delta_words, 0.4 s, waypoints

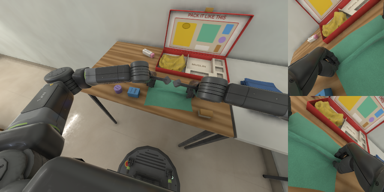R 220 442 288, -1 100 0, 34 0 94, 0, tips 15 45 121, 20 57 124, 4 57 123, -13 56 121, -28 58 109. L 26 442 361, 0 100 0, -35 0 -94, 0, tips 15 -50 119, 21 -57 123, 4 -55 122, -12 -56 122, -28 -58 109. Base. Camera 455, -3 83 56, 100 4 0

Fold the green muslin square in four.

R right 1 away 1 tipaway 0t504521490i500485495m500495499r500498500l500498500 L right 1 away 1t500509505i500499502m500500503r500504500l500504500 B500500500
